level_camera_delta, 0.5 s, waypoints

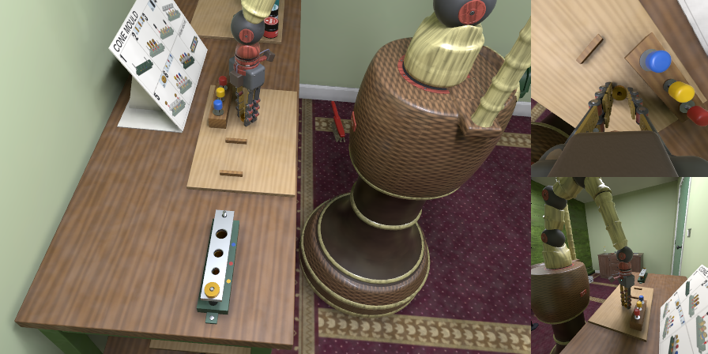R -20 799 899, -1 100 0, -71 -1 70, 28. Base. Camera 835, 4 77 64, 100 -5 0

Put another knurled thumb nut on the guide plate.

R497463456500463500491 B500500500
